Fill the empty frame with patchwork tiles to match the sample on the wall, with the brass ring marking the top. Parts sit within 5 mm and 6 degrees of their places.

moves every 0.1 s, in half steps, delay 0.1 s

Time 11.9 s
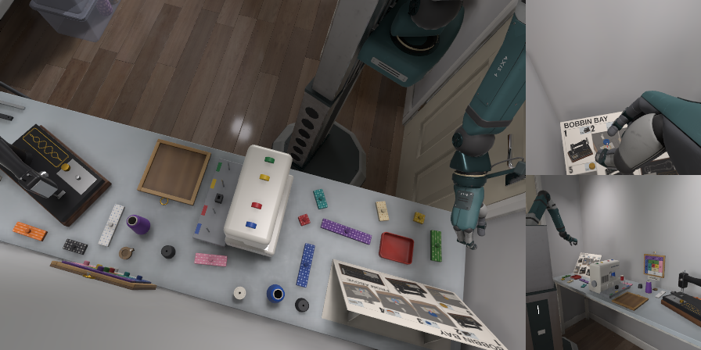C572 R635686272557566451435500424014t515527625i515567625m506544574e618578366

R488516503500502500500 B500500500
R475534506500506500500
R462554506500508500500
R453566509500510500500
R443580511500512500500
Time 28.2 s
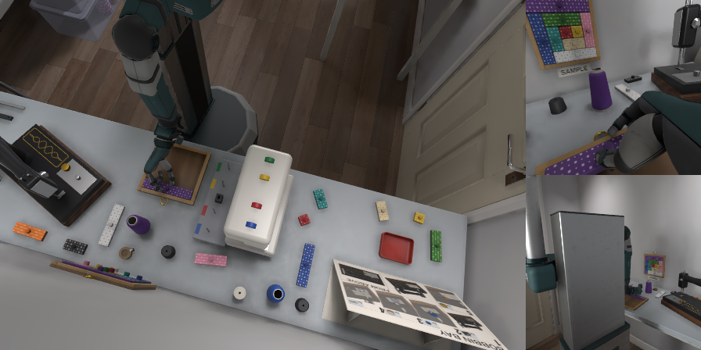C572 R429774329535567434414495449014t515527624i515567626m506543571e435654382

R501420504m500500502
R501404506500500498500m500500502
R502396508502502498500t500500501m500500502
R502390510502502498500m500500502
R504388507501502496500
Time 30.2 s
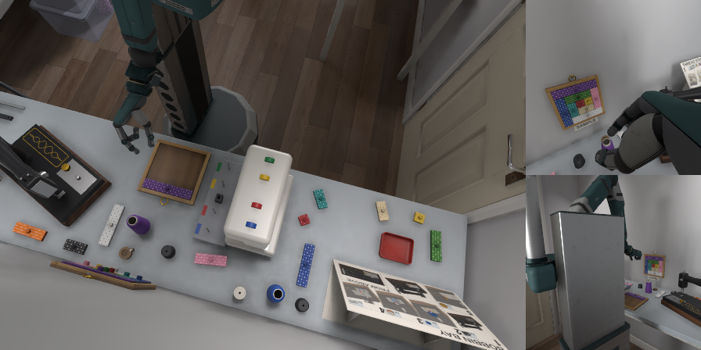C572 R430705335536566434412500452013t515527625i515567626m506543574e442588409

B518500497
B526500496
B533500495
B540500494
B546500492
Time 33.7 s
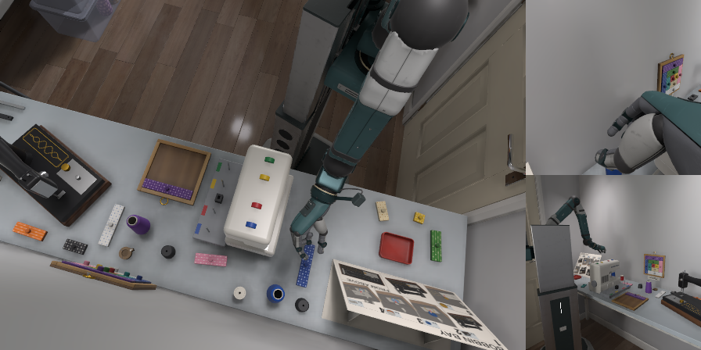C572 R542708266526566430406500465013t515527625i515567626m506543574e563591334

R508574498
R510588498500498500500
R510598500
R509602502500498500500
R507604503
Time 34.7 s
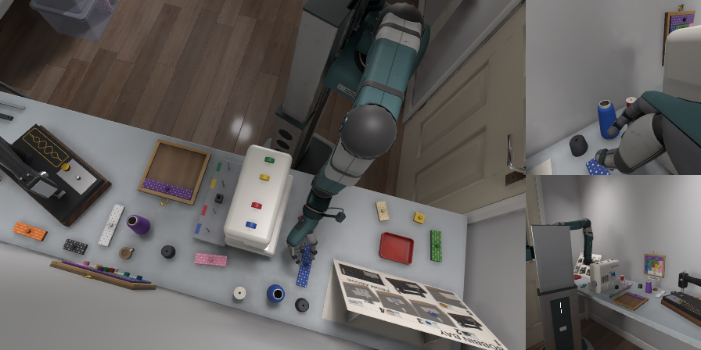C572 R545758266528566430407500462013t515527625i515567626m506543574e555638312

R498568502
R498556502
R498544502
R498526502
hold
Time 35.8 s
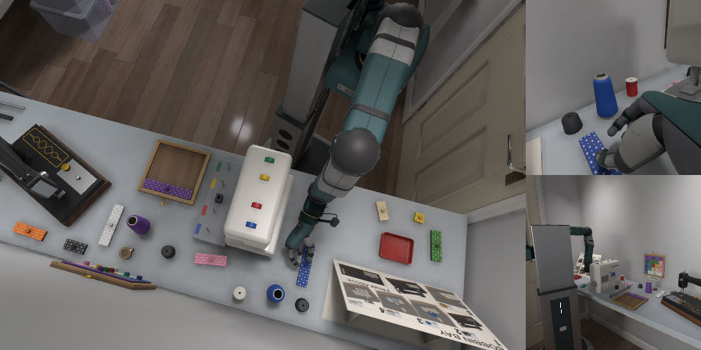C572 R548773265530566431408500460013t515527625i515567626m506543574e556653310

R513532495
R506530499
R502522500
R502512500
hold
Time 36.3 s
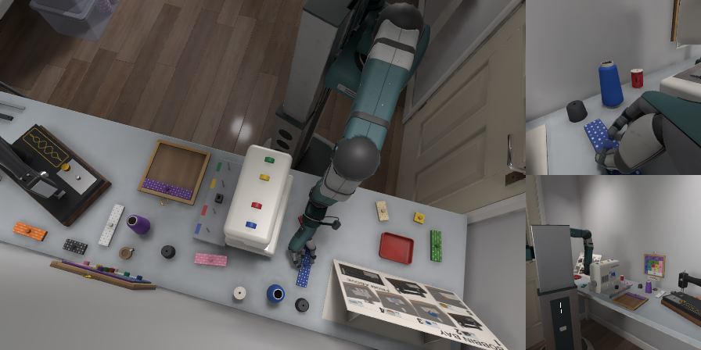C572 R550779264531566431409500459013t515527625i515567626m506543574e558659310

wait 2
R500500502t500506500i500493500
R500502502
Rt500506500i500493500
Rt500501499i501492499
Rt500503499i501497499
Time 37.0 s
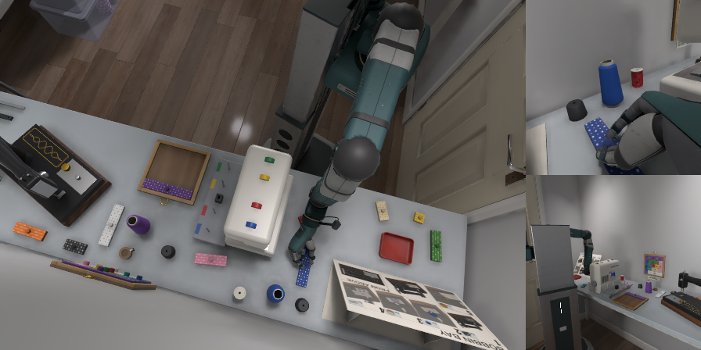C572 R550779264531566431409500459006t516531625i515561626m506543574e557659310

Rt500507498i501493498m500500499
R500500500t500510498i501492497m500500497
R500496500t499506499i500495499
R500480500t499504499m500500497
R500462500t500503499i501496499m500500497
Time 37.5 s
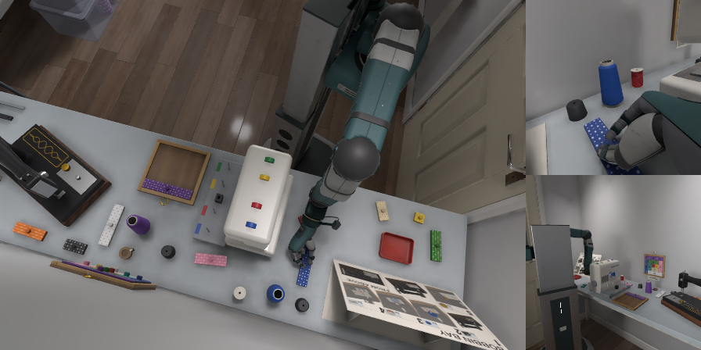C572 R550778265531566431409500459003t515533624i516558626m506543571e557658310

R502442502500500500500m500500497
R505426503
R508412506t501505499
R510402508500498500500t501506498i500495498m500501498
R512398509t501507498i500494498
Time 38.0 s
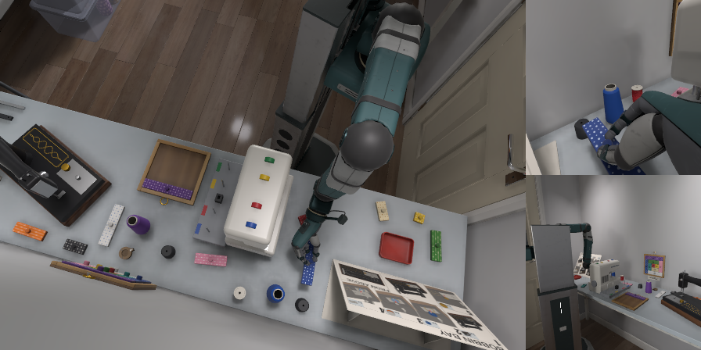C572 R551758266531566432409500459003t515533624i516558626m506544568e558638310

R514396509t501507498i501493498m500500497
R515396511500498500500t501508498i501492497m500500497
R515396511t501509498
R513396511498498500500i501492497m500501498
R513398511m500501498
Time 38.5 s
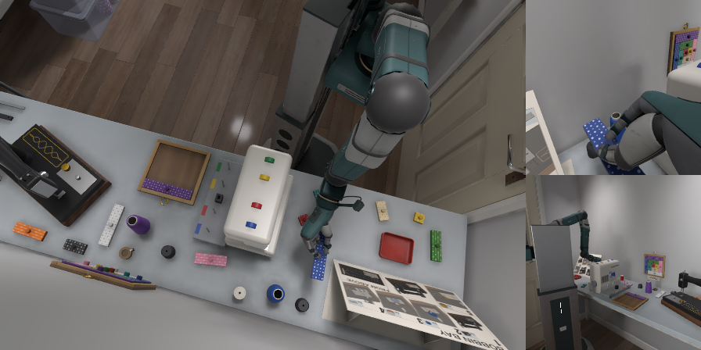C572 R554730269532566432410500457003t515533624i516558625m506544565e562610319

R514402509500498500500
R514408509500498500500
R512420508
R510430508t501506498i501494498
R510442506500498500500t501505499i501495499
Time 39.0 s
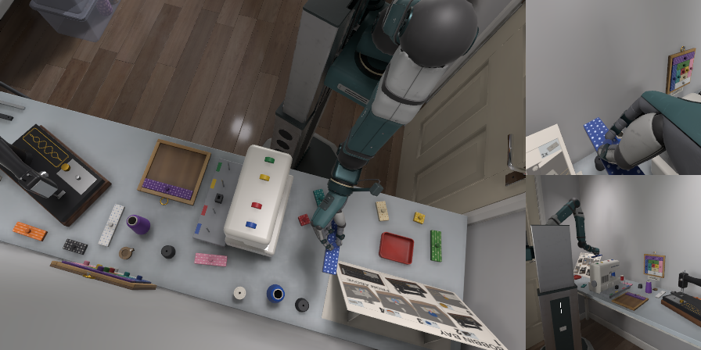C572 R557708272533566432410499456003t515533624i516558625m507545563e569588334

R507454505t501503499i501497499m500499502
R504472501m500499503
Rm500499503
Ri500496499m500500503
hold
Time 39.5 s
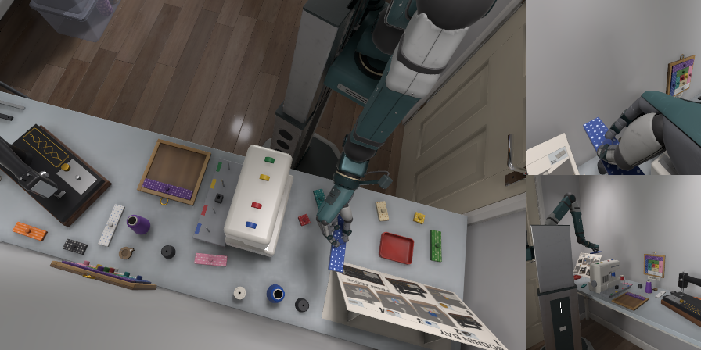C572 R558701272533566432410499456003t516533624i516558625m507544566e571583340

hold
B496500499
B488500498
B479500497
B471500497
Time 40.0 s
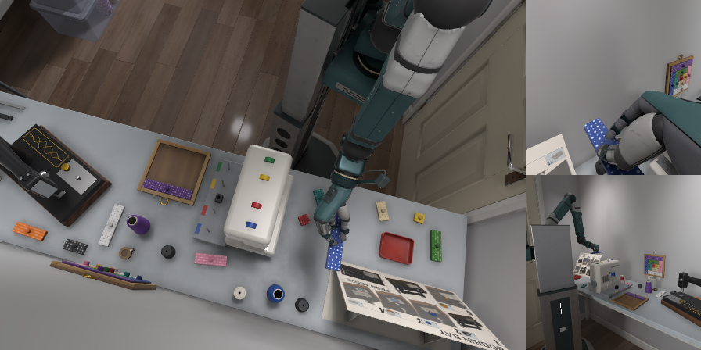C572 R554701275533566432410499456004t516533624i516558625m507544568e567583343

B463500495
B455500494
B448500493
B443500493
B437501491
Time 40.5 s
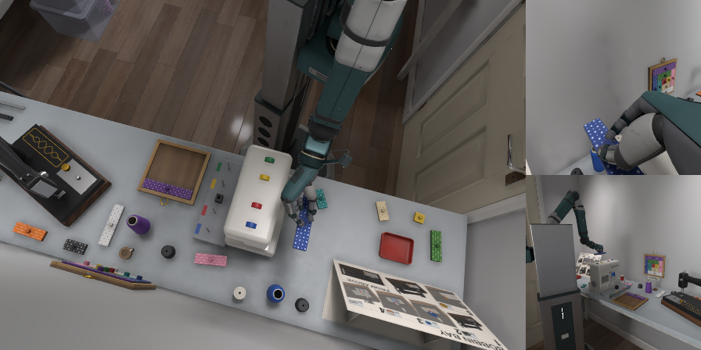C572 R531701289531566432409499458004t516533624i516558625m507544568e546583357

B433501491
B430501492
B428500492
B427501491
B427501490
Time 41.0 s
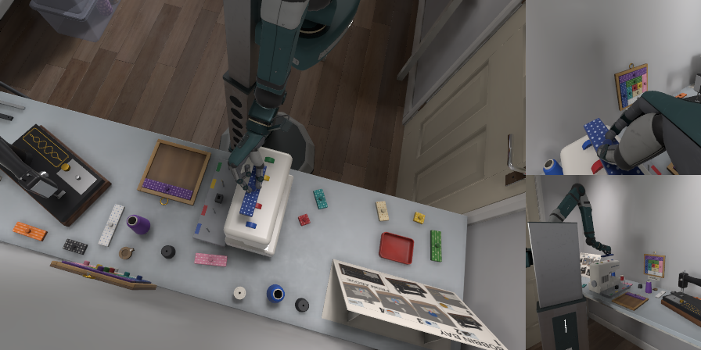C572 R497701311529566431408499461004t516533624i516558625m507544568e514583378

B428501491
B431500492
B434500492
B438500491
B443501492
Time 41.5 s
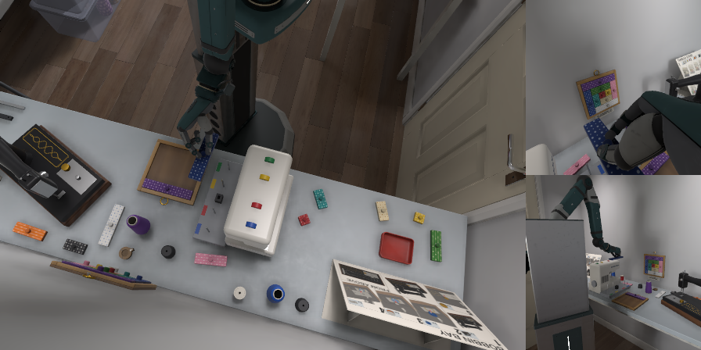C572 R464701334527566430407499464004t516533624i516558625m507544568e484583400

B450500493
R502500500 B457500495
B465500496
B472500496
B481500497
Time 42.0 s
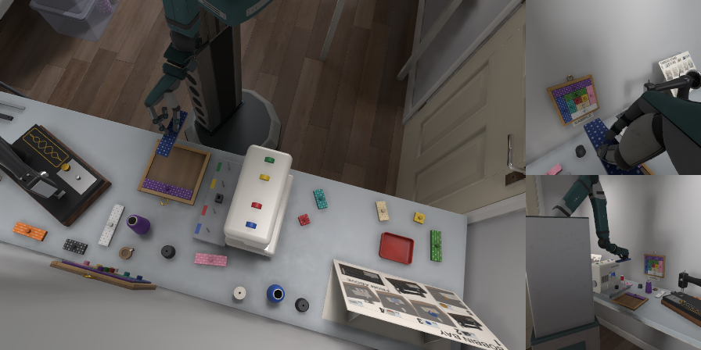C572 R445701348525566429406499466004t516533624i516558625m507544568e466583414

B489500498
hold
hold
hold
hold
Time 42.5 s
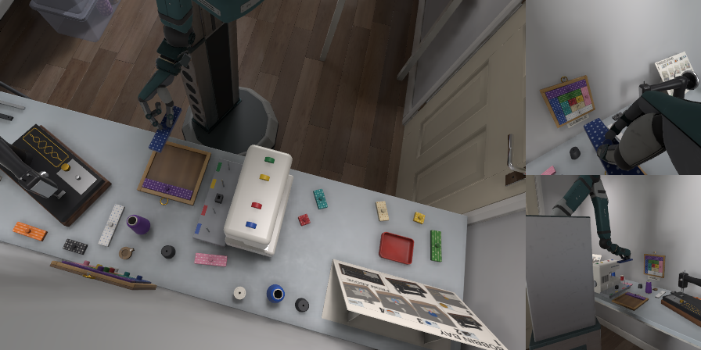C572 R443701350525566429406499466004t516533624i516558625m507544568e464583416

hold
R504518499
R505538497500498500500
R509560494
R509574494500498500500
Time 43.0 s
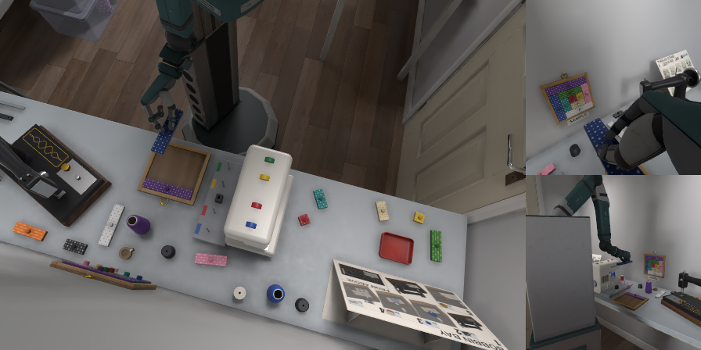C572 R444708349526566429406499465004t516533624i516558625m507544568e462589410

R513590495500498500500
R515598493500496498500
R515604493t501504499
R515604495500496498500
R515604495t501505499i501495498
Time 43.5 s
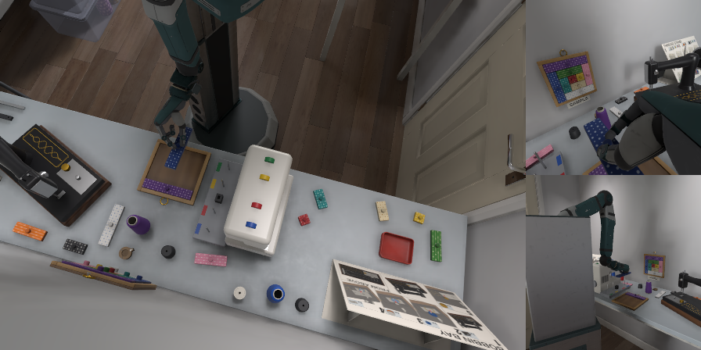C572 R448734347529566430407500462004t516533624i516558625m507544568e456614392

R513604495500496500500t500506498i501494498m500500499
R511602495t500507498i501493498m500500498
R512596497500498500500t500508498i501492498m500500497
R508586498t501509498i501491497m500500497
R506576501500498500500m500500497
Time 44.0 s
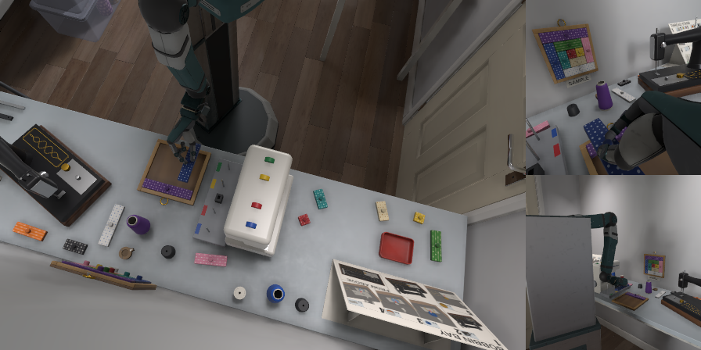C572 R451760346531565431408501460003t516533624i516557625m507545565e456641384

R504564501
R502554500i501492497
R500540500
R498528502
R498514502t501506498i501495498
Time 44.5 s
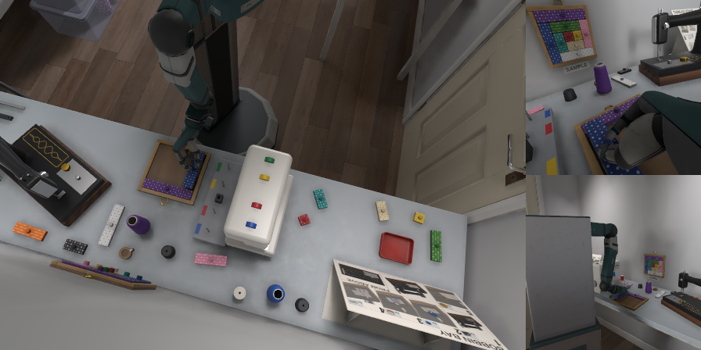C572 R452773346531565431409500459003t516533624i516557625m507545563e456654383

Rt500503499i500497499m500500501
Rm500500503
hold
Rm500500503
R500500498502498502500
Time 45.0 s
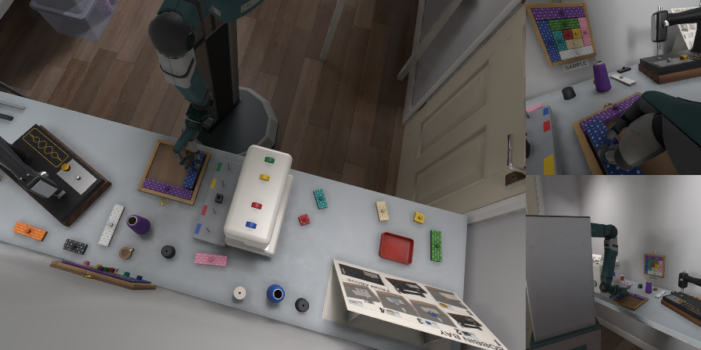C572 R452774346531565431409500459004t516533624i516558625m507544566e456655383

R501502496503498503500
R502508498502498502500
R500514500
R500516500
R500514500
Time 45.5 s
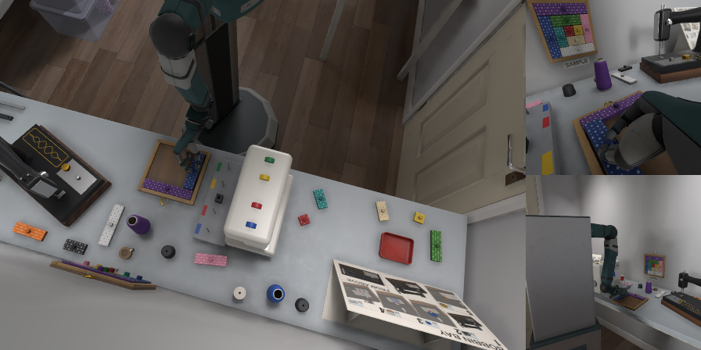C572 R452776346531567432409500458003t516533624i516558625m507544567e456656383

R502510502
hold
R502502500
R504500499
R504500501500500498500
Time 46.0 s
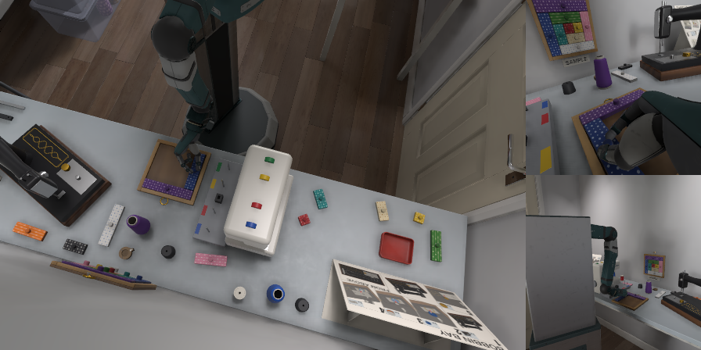C572 R452778346531567432409500458004t516533624i516558625m507544567e456658383

hold
R500500500
hold
Ri500497499
Rt500501500i500499500
Rt500499500i500501500
Rt500497500i500503500
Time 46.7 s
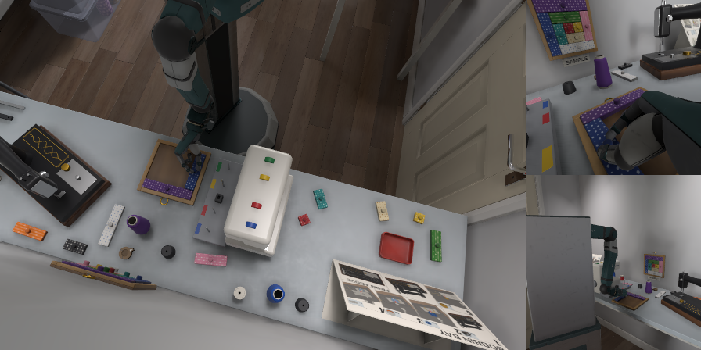C572 R453778346532566432409501458004t516533624i516559626m507544567e456658383

Rt500495500i499505500
Rt500494500i499507500m500499503
Rt500496500m500499505
hold
Rm499499503
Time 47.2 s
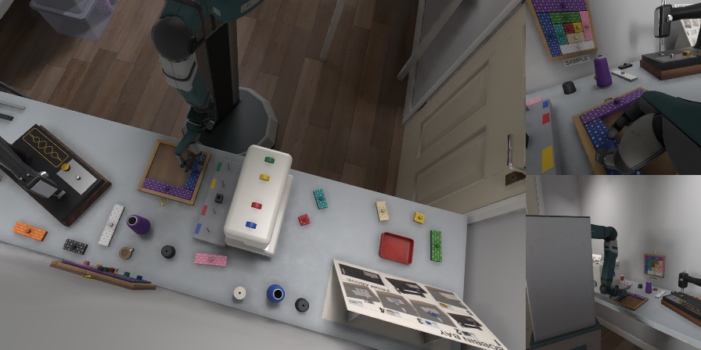C572 R453778346532566432409501458013t515527624i515566625m507543570e456658383

Rm499500502
R500498500m500500502
R497484497
R493470489498500500500
R486464473496502499500
R478466458493504497500
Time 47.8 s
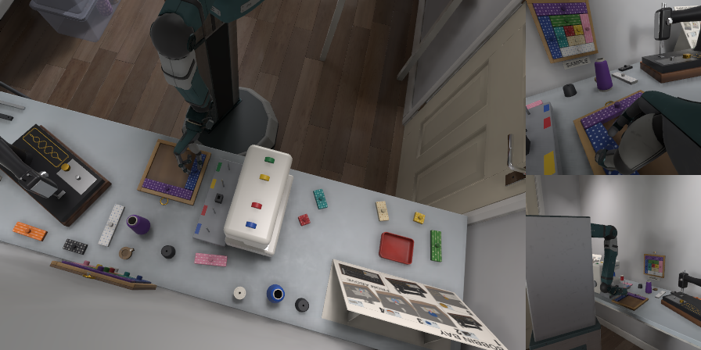C572 R452774344531566432409500459014t515526624i515567625m507543574e456653383

R474470450491506496500
R474474450491506496500
R478478456493504497500
R482482465496502499500
R487490480
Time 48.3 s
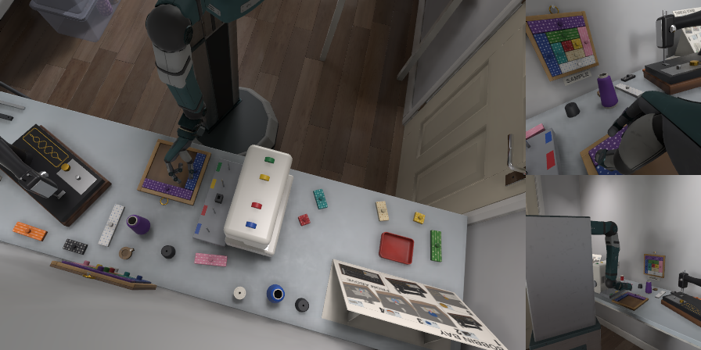C572 R446766332530560426407500462014t515526624i515567625m507543574e455649383

hold
hold
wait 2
B500500499
B506500492
B516500480
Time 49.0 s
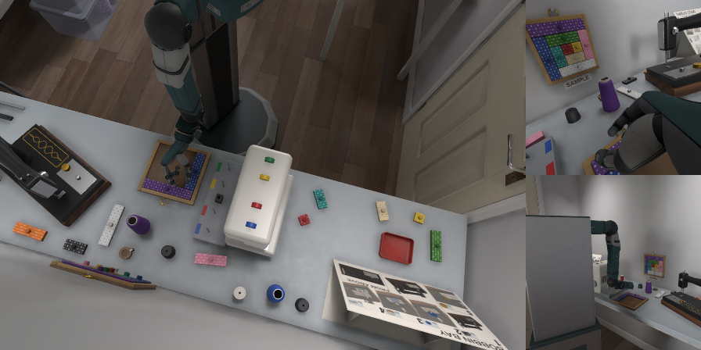C572 R444766330530560426407500463014t515526624i515567625m507543574e455649383

R502500498 B528499465
R502500498500500500500 B538498452
B546498441
B553497434
R500502498500500500500 B558496426
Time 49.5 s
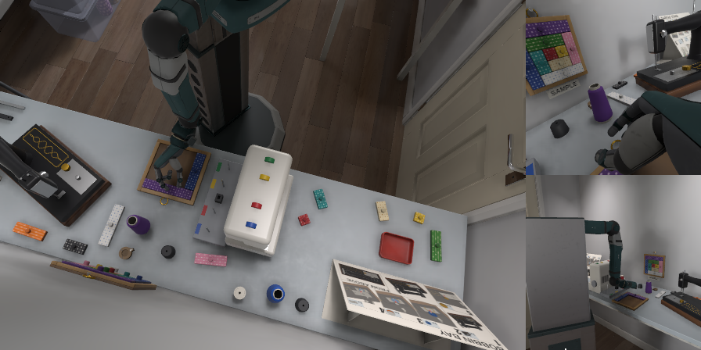C572 R435765325518559422402500478014t515526624i515567625m507543574e454648373

R500502498 B560496423
B559496426
B557496429
B552497435
B544497445
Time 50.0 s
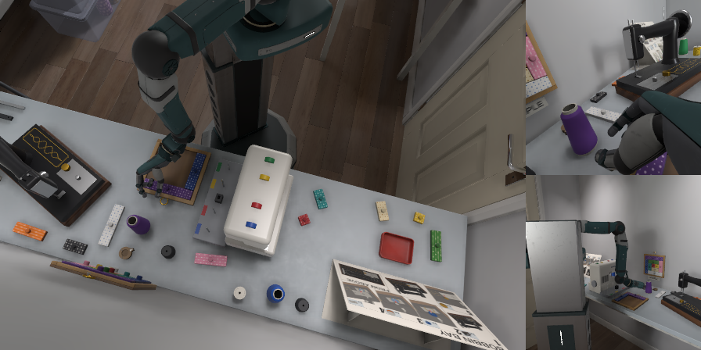C572 R417765318495560420400500506014t515526624i515567625m507543574e448649360

B534498457
B524499470
R500498502 B513499485
R502498500
hold
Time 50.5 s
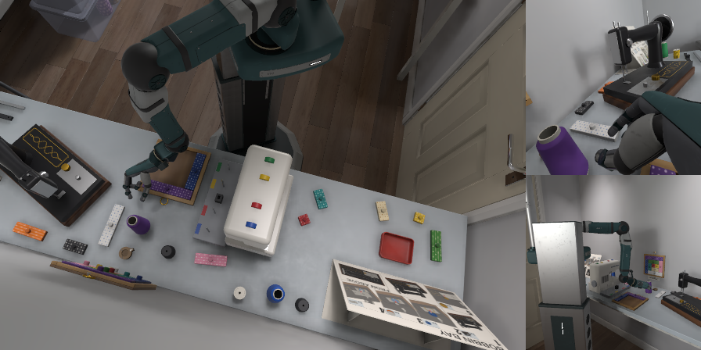C572 R409766316486560421402500517014t515526624i515567625m507543574e446649356

R500500502
hold
hold
hold
R496500501 B500500500
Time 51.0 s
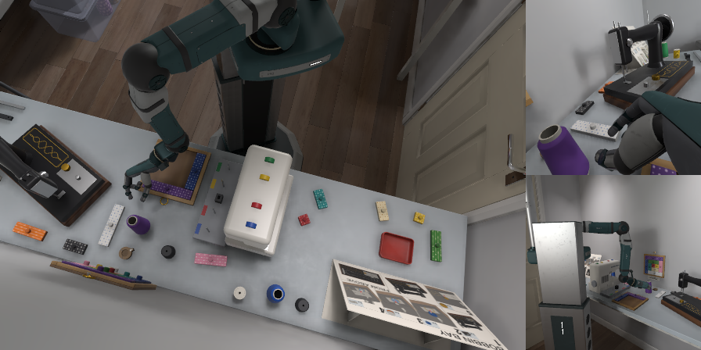C572 R409766316486559421401500517014t515526624i515567625m507543574e446649356

R481502496500502500500
R463504490500504500500
R442506480500504500500
R428510471500504500500
R419514461
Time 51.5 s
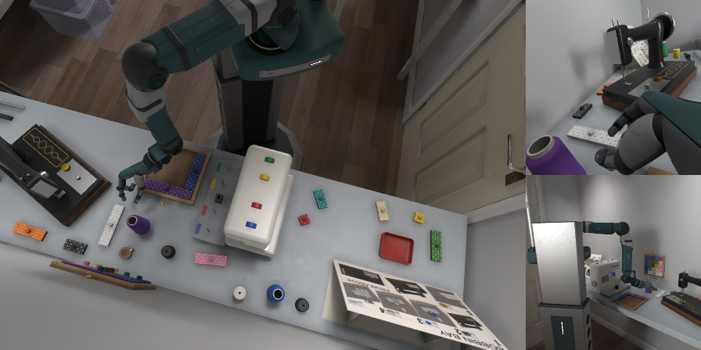C572 R400767313485559421402500519014t515526624i515567625m507543574e445651357

R422516454
R430514452
R441514456
R451514464
R463510473
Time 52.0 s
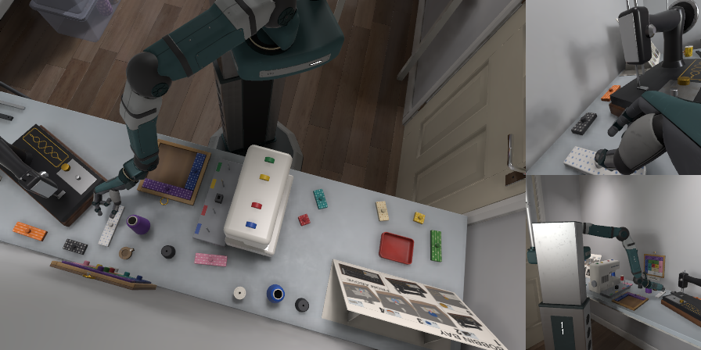C572 R382771301484559421402501520014t515526624i515567625m507543574e445661358

R478506486
hold
R498498500500500502500
hold
R502500500
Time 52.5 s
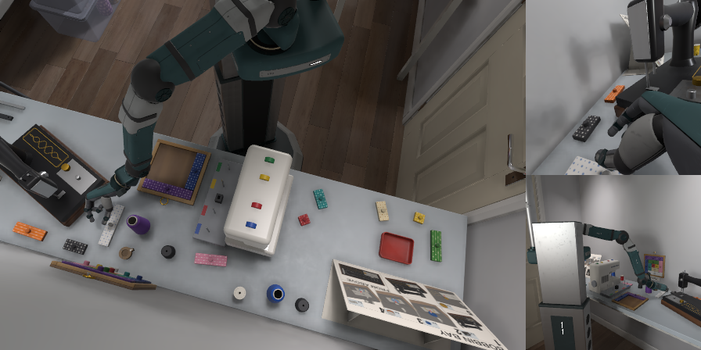C572 R378772298484559421402500520014t515526624i515567625m507543574e446664358

R516506498500498500500
R530514497
R532522497500496500500
R528528496
R518528496500498500500
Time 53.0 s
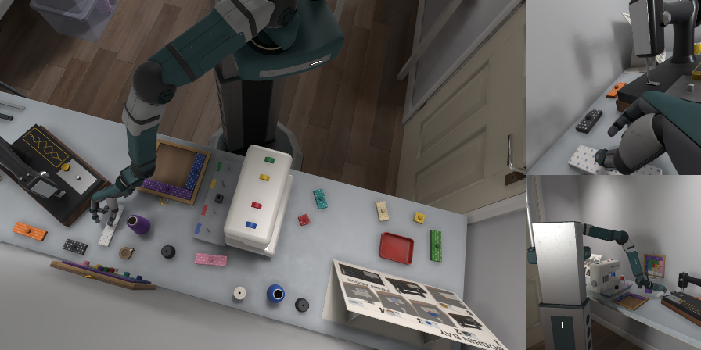C572 R384775298486559421402500517014t515526624i515567625m507543574e447666356

R508524498
hold
R500504500
hold
hold
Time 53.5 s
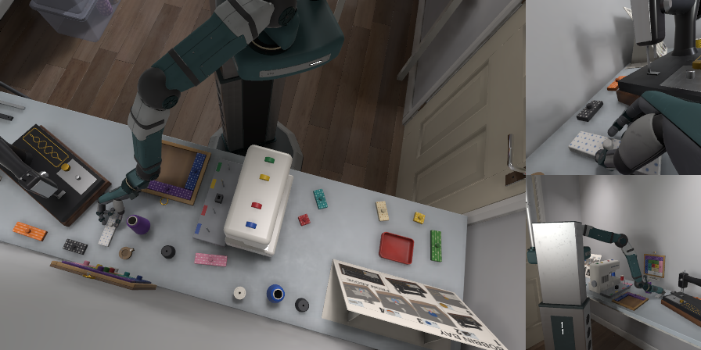C572 R385779297486559421401500517014t515526624i515567625m507543574e448670357

Rt500505500i501494500
hold
Rt500505500
Rt499504500i500494500
Rt499504500i500495500
Rt500504500i501495500
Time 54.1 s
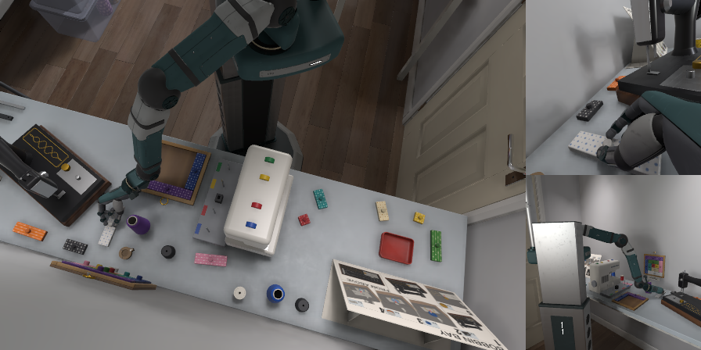C572 R385779297486559421401500517005t515532624i516560626m507543574e448669357

Rt500501499i500497499
Rt501505498i501494498m500500499
Rt501509497i501490496m500500497
hold
Rt501510497m500500497
Rm500500497
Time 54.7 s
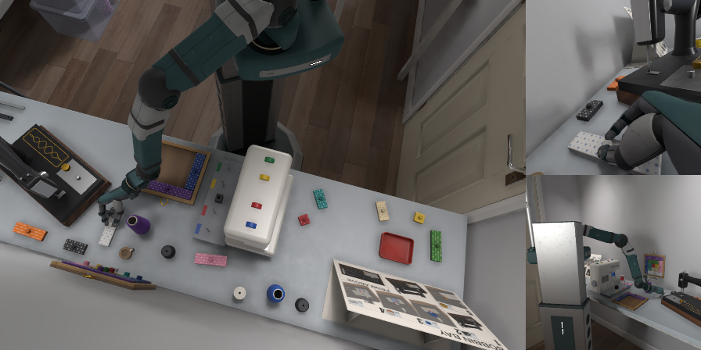C572 R385779297487559421401500517002t515533624i516557625m507543571e448670357

R500496500m500500497
R500478500m500500497
R500456500
R500434500t501509498m500500497
R502418500
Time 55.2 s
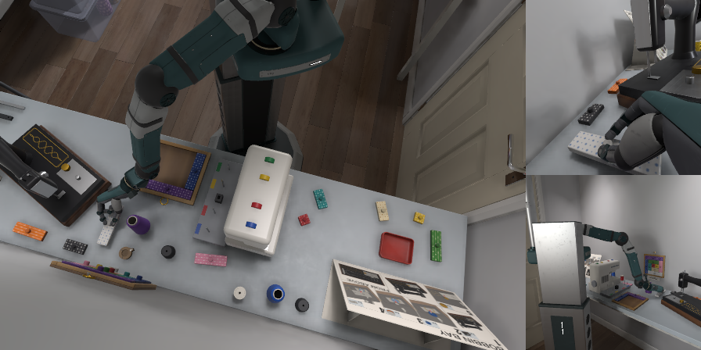C572 R385773298486559421401500517002t515533624i516557625m507544567e447661356

R503404497
R507394496m500501497
R511390493500498500500
R513388493
R517390492500498500500
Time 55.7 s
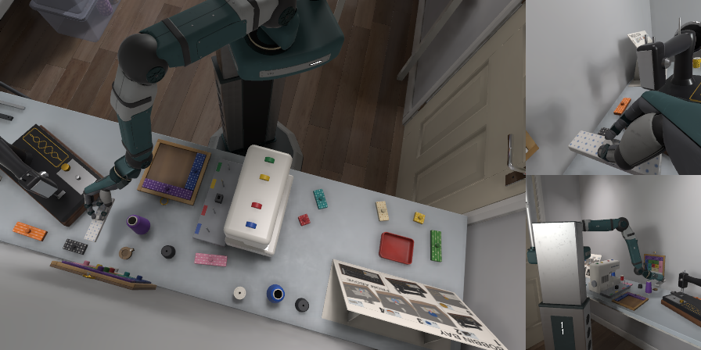C572 R387747297487559420401500516003t515533624i516557625m507545563e448634356

R524390490500496500500
R538396487500494500500
R554408484500492500500
R578434480500488500500
R595458476500486500500
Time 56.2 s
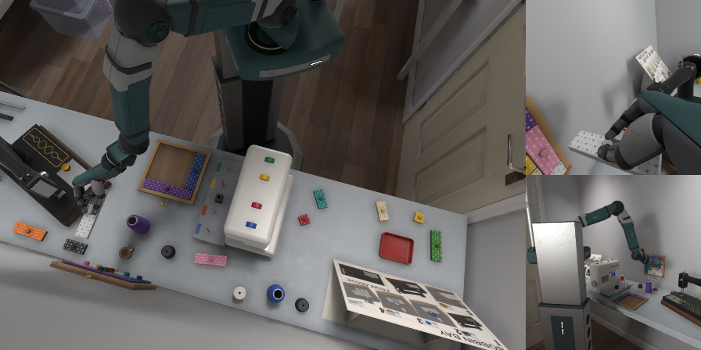C572 R396721295490559420401500512003t515533624i516557625m507545563e458610358

R602466479500484498500
R602462481500484498500
R600450488500484500500
R596442490500484500500
R593442493500486500500
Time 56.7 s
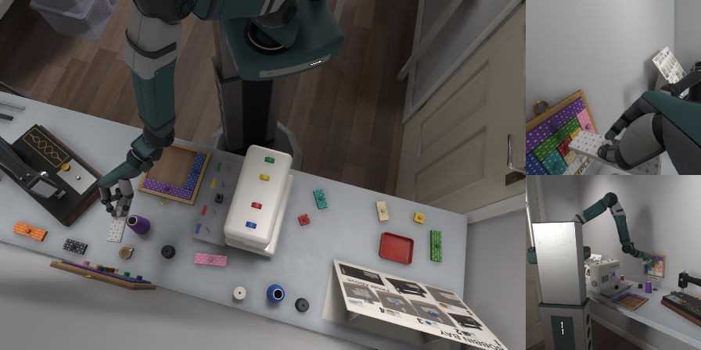C572 R422710292501559420400500498003t515533624i516557625m507545563e471596358

R589450496500486498500
R585462495500486500500
R577476495500486500500
R565492496500488500500
R550500495498492498500
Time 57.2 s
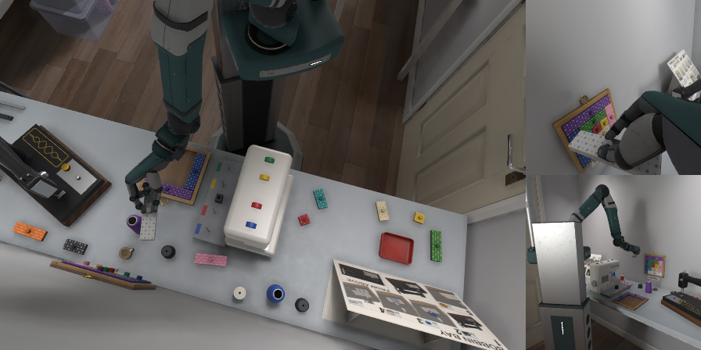C572 R443699291510560420401500487003t515533624i516557625m507545563e482587361

R530502495
R514502497500498500500
hold
hold
hold
